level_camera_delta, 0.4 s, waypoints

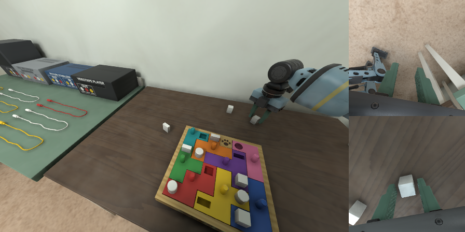R 372 347 396, 0 100 0, 49 0 -87, 37. L -504 266 -93, 1 100 0, -31 0 95, 31. Base. Head -3 40. Camera 379, 0 65 76, 100 0 0

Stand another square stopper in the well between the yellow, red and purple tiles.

R500503500500500500500 L500500500 B500500500 E501500
